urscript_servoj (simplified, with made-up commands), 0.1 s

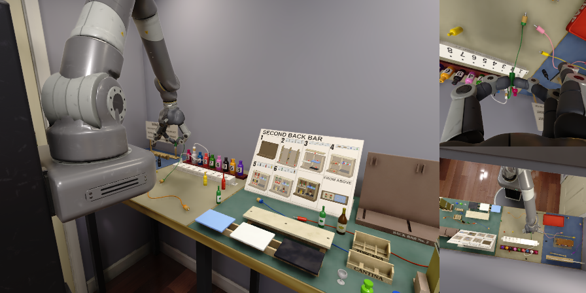R joints -38 26 -3 114 -5 29 -90, 517 323 1035, 21 15 -97, -43 90 5, 5, tips 0 -16 159, 30 98 175, 0 11 161, -30 108 170. Torso joints 860. Base. Camera -106 -501 1275, 73 64 -25, 66 -75 1
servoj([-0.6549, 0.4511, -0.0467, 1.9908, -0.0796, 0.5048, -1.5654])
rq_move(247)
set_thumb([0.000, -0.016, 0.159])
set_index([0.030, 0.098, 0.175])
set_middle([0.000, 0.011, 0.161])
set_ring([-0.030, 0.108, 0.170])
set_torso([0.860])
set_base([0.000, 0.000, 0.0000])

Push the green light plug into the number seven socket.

servoj([-0.5217, 0.4511, 0.0045, 2.1175, -0.0149, 0.2004, -1.6106])
rq_move(255)
set_thumb([0.000, -0.003, 0.150])
set_middle([0.000, -0.009, 0.147])
set_base([0.000, 0.000, 0.0001])
